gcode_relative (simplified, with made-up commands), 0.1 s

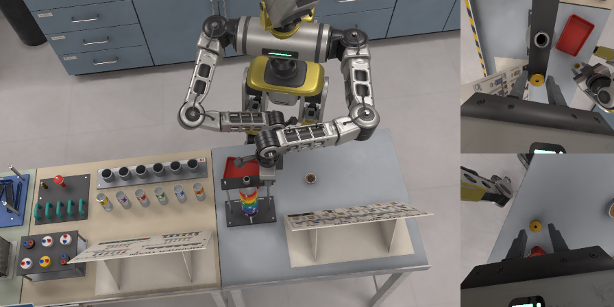R 259 9 41, 0 -1 -100, 48 88 0, 44. L 481 24 281, 0 0 -100, -99 -17 0, 38. Base. Camera 1116 150 1625, -45 -17 -88, -21 97 -8

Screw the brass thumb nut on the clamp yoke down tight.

T2 G91 G1 X0.4 Y-0.4 Z0.2 A0.0 B0.1 C0.1 S0.0
